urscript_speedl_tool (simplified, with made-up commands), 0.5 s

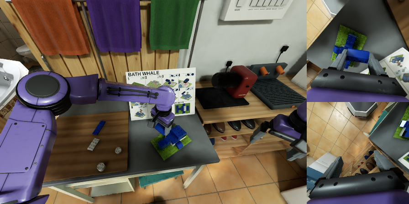R 397 397 189, 0 100 0, -82 0 57, 94. L 39 513 341, -1 100 -1, -73 0 69, 62. Base. Camera 634, 0 70 71, 100 0 0

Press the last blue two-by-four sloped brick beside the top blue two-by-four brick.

right: speedl(in_tool([0.000, 0.000, 0.000, 0.00, 0.00, 0.00]), a=5)
right: rq_move(0)
left: speedl(in_tool([-0.051, -0.055, 0.051, 0.00, -0.01, 0.29]), a=5)
left: rq_move(113)
set_base([0.000, 0.000, 0.000])
